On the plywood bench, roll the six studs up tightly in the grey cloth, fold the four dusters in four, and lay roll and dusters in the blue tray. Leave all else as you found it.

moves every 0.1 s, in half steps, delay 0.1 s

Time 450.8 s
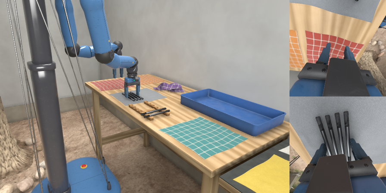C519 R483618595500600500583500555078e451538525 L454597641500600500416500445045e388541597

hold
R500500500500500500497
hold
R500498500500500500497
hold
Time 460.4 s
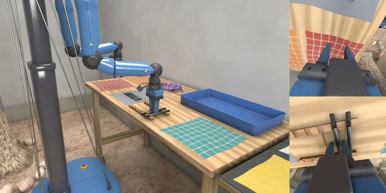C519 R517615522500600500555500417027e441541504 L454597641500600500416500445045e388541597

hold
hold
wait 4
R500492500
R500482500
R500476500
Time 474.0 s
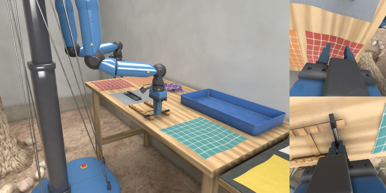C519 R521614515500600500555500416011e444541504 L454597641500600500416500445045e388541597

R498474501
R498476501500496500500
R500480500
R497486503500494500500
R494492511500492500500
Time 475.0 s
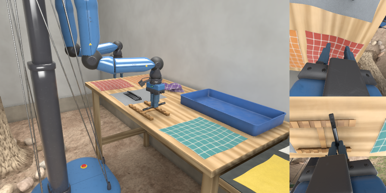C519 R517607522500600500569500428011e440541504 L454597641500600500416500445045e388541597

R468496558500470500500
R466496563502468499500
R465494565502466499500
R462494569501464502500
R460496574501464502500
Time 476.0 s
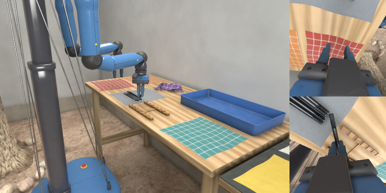C519 R497605560500600499599499486011e441541503 L454597641500600500416500445045e388541597

R464496573501462502500
R464498568503464501500
R467498565503466501500
R469496559500468500500
R471496554500470500500
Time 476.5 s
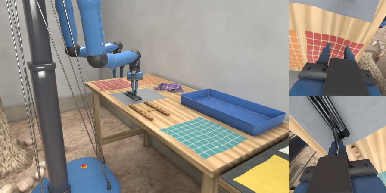C519 R488605577500600500599500517011e445541510 L454597642500600500416500445045e388541597

R477498547501472502500
R481498541501476502500
R485498531500480500500
R490498522502482499500
R492502517502484499500
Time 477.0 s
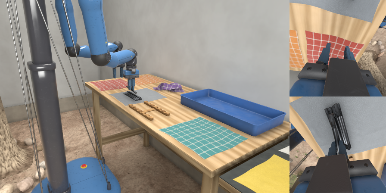C519 R481605590500600500590500543011e448540518 L454597642500600500416500445045e388541597

R495506513500486500500
R498510510500488500500
R499514507500490500500
R498518505500492500500
R500516504
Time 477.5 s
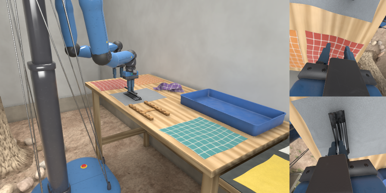C519 R480608593500600500585500553011e449539520 L454597642500600500416500445045e388541597

R498512501500498500500
R500510500
R500510500
R500510500
R500510500
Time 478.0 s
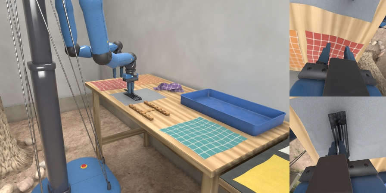C519 R480612594500600500584500555011e449539521 L454597641500600500416500445045e388541597

R500510500
R500510500
R500508500
R500506500
R500506500
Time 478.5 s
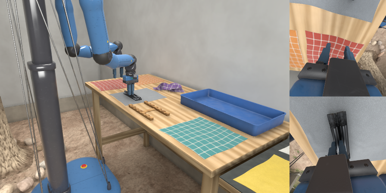C519 R480615594500600500584500555011e450539522 L454597642500600500416500445045e388541597

R499506498
hold
hold
hold
R498500501500500500510
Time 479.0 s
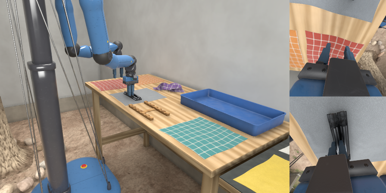C519 R480616594500600500584500555011e450539522 L454597642500600500416500445045e388541597

R498500501500500500504
hold
hold
hold
R499496498
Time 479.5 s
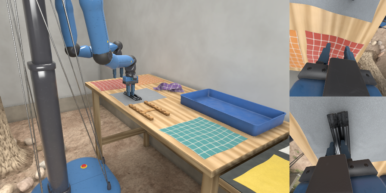C519 R480616594500600500584500555017e450539522 L454597641500600500416500445045e388541597

R499490498
R500482500
R500478500
R500480500
R500482500
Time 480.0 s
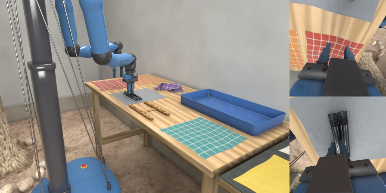C519 R480612593500600500584500555015e449539521 L454597641500600500416500445045e388541597

hold
R500496500
hold
hold
R500496500 L498502490
R497492499 L497506477500502500497
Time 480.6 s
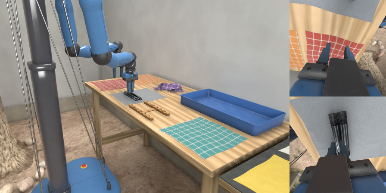C519 R480610594500600500584500555015e449539521 L454597641500600500416500445045e388541597

R494492496 L494510467
R493494494 L493512464
R494496487 L493514459
R492498477500500500504 L493516455500500500496
R494502466 L494518452
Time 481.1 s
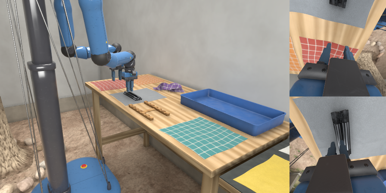C519 R479608591500600500584500555015e448539519 L452601632500600500416500446038e383541594

R495504454500500500508 L494518450
R496504445 L492520451
R496506441500500500504 L492520451499500498496
R495506439 L493520455
R495506439500500500503 L494520457
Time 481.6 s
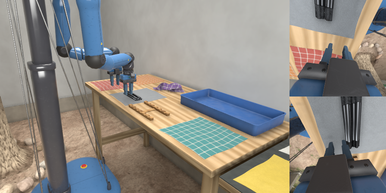C519 R477609578500600500584500555027e443541508 L451606618500600500416500446034e376541592

R497508443 L495520463
R498508451 L495518469
R499508463 L496516476
R500508474 L496516482
R502510484 L500516489
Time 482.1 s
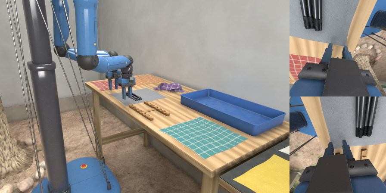C519 R477612564500600500584500555030e437541496 L449611609500600500416500446034e372540592

R501510493 L499516494
R500512496 L500516496
R500514496 L500516496
R500516496 L500514496
R500516496 L500514496
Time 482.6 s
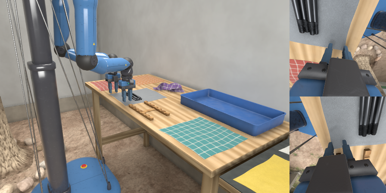C519 R477615562500600500584500555030e436540495 L449616608500600500416500446034e373540592

R501516497 L498514496
R499514498 L498510496
R500510500 L499508498
R500508500 L500508500
hold
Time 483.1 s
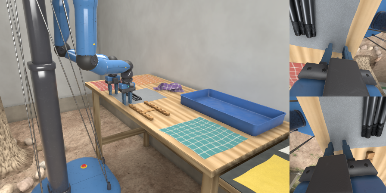C519 R477619562500600500584500555030e437540495 L449619607500600500416500446034e373540592

R500502500 L500504500500500500497
hold
hold
hold
hold
hold
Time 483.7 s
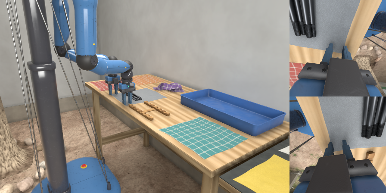C519 R477619562500600500584500555030e437540496 L449619607500600500416500446031e373540592

hold
R503502501500500500495 L501504502500500500493
R505502502500500500490 L503504503500500500490
R505502502500500500490 L504504505
R506502504500500500490 L504504505500500500493
R506502504500500500492 L506504504
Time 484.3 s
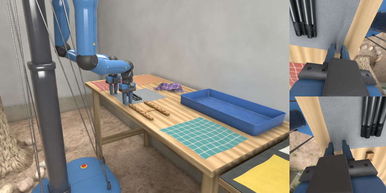C519 R478619562500600500584500555022e437540496 L450619607500600500416500446021e374540593

R506502504 L506504504500500500497
hold
R503502503500500500493 L504504505500500500494
R506502504500500500493 L507504506500500500494
R508502503500500500495 L507504506
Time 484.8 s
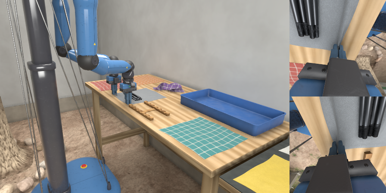C519 R479619563500600500584500555005e438541497 L451619608500600500416500446005e375541593

R506502504
hold
L500504500500500500490
hold
hold
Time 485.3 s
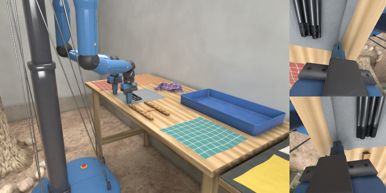C519 R480619563500600500584500555002e438541498 L452619609500600500416500446002e376541593

R500498500498500501500 L501498502501500502500
R503494501499500503500 L501494502
R505488502499500503500 L503488503499500503500
R506482504497500503500 L503484503497500503500
R506480504496500506500 L503480503496500506500
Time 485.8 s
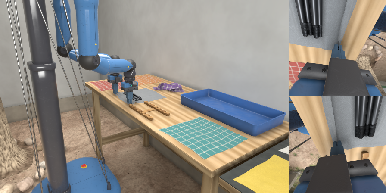C519 R480617564498600499584502555002e438541499 L452617609499600499416498446002e377541593

R506480504496500506500 L505480502496500506500
R506480504496500506500 L506480504496498506500
R510480507494500507500 L507482506495498509500
R511482506493500510500 L510482507493500510500
R512482508492500512500 L512482508494500511500
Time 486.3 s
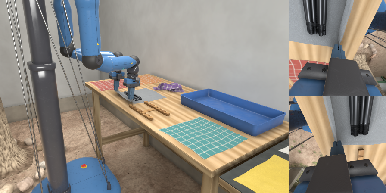C519 R482612565493600496583508554002e441541503 L454612610493600495417492445002e381541594

R515480509490500513500 L515480509493500514500
R517482510489500516500 L516482511489500516500
R518486512490500517500 L518486512488500518500
R516490512488500518500 L518490512488500518500
R518496512486500519500 L518494512488500518500
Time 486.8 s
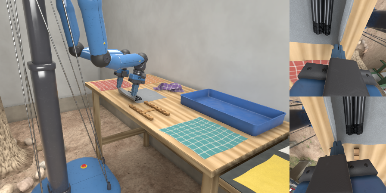C519 R487607568478597486581526553002e449540513 L458607613478597486419474447002e394540597

R518498512486500519500 L516500511487500521500
R516498511486500519500 L516500511487500521500
R517500510486500519500 L518498512487500521500
R518500512487500521500 L518498512487500521500
R516498512487500521500 L516500511486500519500
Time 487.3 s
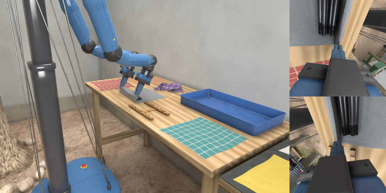C519 R492607571460588474574547548002e462536527 L463607616460588474426453452002e412536604

R516500511486500519500 L516502511488500518500
R515502509489500516500 L515502509490500517500
R512504508492500512500 L511504506492500512500
R509504505495500509500 L507504506493500510500
R506504504496500506500 L506506504494500507500
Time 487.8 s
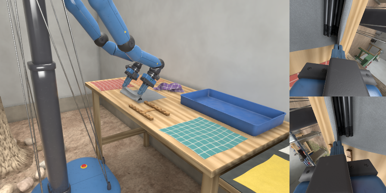C519 R496608574447578466565563542002e478524542 L467608618447578466435437458002e431525612

R503502503495500504500 L508504503496500506500
R503500501497500503500 L501500502496500506500e566434526
R502500499499500503500e523470523 L498496501e534462513
Re519474518
hold
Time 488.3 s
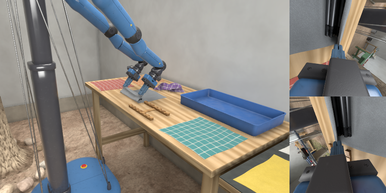C519 R497609574444575464562567541002e486514550 L468609619444574463438433460002e446512619

hold
hold
hold
hold
Re497506497 Le492512497
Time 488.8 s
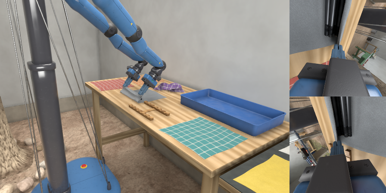C519 R497608574444575464563566541002e487513551 L468609619444574463438433460002e446511619

Re491518489 Le479528492
Re484528483 Le474536490
R497498499e483534481 Le474536490
Re484534483 Le476536491
Re485534485 L500498500e479534492
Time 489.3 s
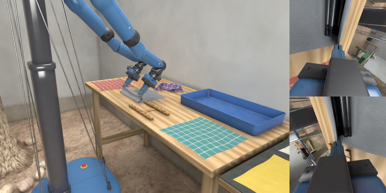C519 R497608574444575464563566541002e484518548 L468609619444574463438433460002e440518617

Re486534484 Le482534493
Re488532488 Le484532494
Re491528489 Le487530495
Re492526491 Le489526494
Re494522492 Le491522495
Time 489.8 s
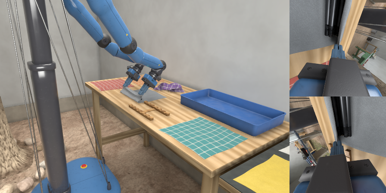C519 R497608574444575464563566541002e480527544 L468609619444574463438433460002e435528615

Re496518495 L500500500e494518496
Le495514498
hold
hold
hold
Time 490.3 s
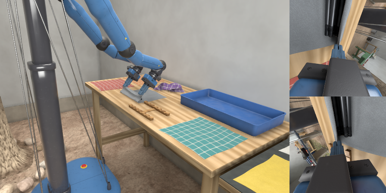C519 R496608574444575464563566541002e479532542 L468609619444574463438433460002e433532614

hold
R503502501 L501502502
R505504502 L503504503502500499500
R506506504 L506506504
R509508505 L506506504
R510508507 L507506506502500499500
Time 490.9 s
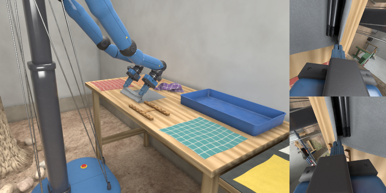C519 R497609575444575464563567541002e480530544 L469609620444574464438433459002e435531614

R509508505501500497500 L507506506501500497500
R506506504 L506506504
R503504503 L505504502
R503502501 L503502503502500499500
hold
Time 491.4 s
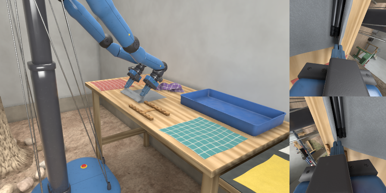C519 R499611576445575464563566541002e484526548 L470611621445575464437434459002e438528616

hold
R500498500
hold
R503498501 L500498500
R503500503 L503498501
R503500503 L503500503
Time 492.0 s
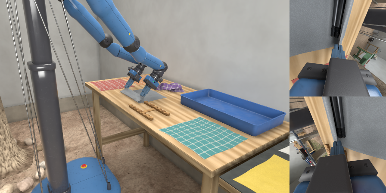C519 R500611576445575464563566541002e485525548 L471611621445576464437434459002e438528616

R503500501500500500510 L503500503500500500510
R500498500500500500507 L501498502500500500506
R497494499500500500518 L497496499500500500517
R494492496 L494494496
R492492492500500500514 L493490494500500500514
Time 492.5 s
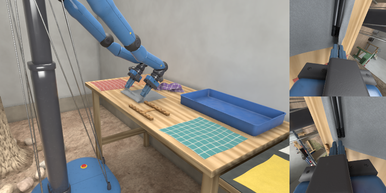C519 R500611577445575464563566541012e485525548 L471611621445575464437434459011e439527616

R493494494 L493492494
R494496496 L494494496
hold
R500498500
R503496503 L503498501
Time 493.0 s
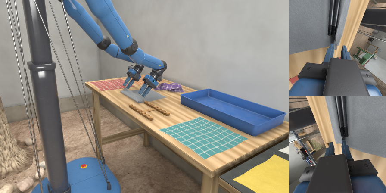C519 R499610575445575464563566541026e481529545 L469609620445576464437434459025e435531614

R506494504501500497500 L505496502501500497500
R509492505503500497500 L509492505503500497500
R510488507503500497500 L510488507503500497500
R513486510504500494500 L513484510504500494500
R515484509504500494500 L516484511504500494500
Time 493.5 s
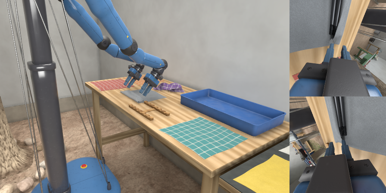C519 R501608577446577465565564542026e481529545 L471608621446577466435436458025e434531614

R515484509504500494500 L515484509504500494500
R515486509504500494500 L515484509504500494500
R512488508502500495500 L512488508502500495500
R510490507503500497500 L510490507503500497500
R506494504 L506494504
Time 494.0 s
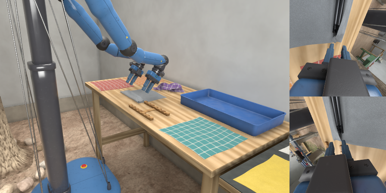C519 R505604579451581468568558544026e480531544 L475604624451581468432442456025e433532614

R503498501
hold
hold
R506500504500500496500 L507500506503500497500
R515500509503500492500 L516500511505500491500
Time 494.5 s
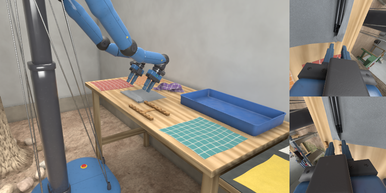C519 R506603580452582469568558545026e481530544 L476603625452582469431443455025e434532614

R521500513507500490500 L521500513506500489500
R523502514508500488503 L522502515506500489503
R529504516510500487500 L527504517508500488500
R531506517511500484500 L530504519511500484500
R532504519511500484500 L533504520511500484500
